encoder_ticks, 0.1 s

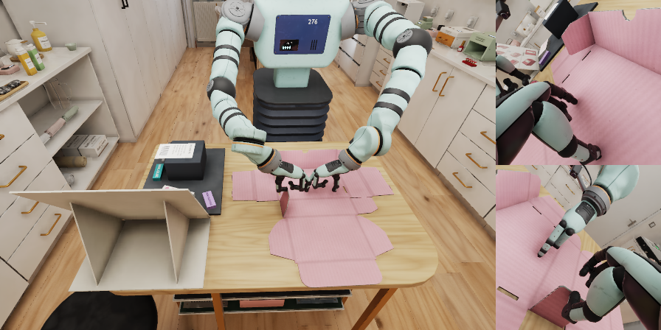R joints 57 19 -22 50 101 -87 -42, 590 -82 61, 4 13 -99, 14 98 13, 15, tips 12 22 88, 14 62 91, 5 37 60. L joints 92 24 -123 59 -16 38 82, 532 22 13, 1 1 -100, -4 100 1, 46, tips 9 -2 104, 13 -85 104, 5 -37 62. Torso joints 278. Base. Camera 1079 -216 565, -77 2 -64, 3 100 0
2700,2267,1793,2616,3196,1054,1571,15,12,22,88,14,62,91,5,37,60,3100,2322,649,2720,1865,2478,2985,46,9,-2,104,13,-85,104,5,-37,62,278,0,0,2048

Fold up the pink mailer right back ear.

2703,2231,1791,2566,3176,1092,1529,14,14,21,89,15,57,90,5,37,59,3082,2320,658,2707,1865,2483,2969,31,12,-6,104,13,-83,104,5,-37,63,277,0,0,2048
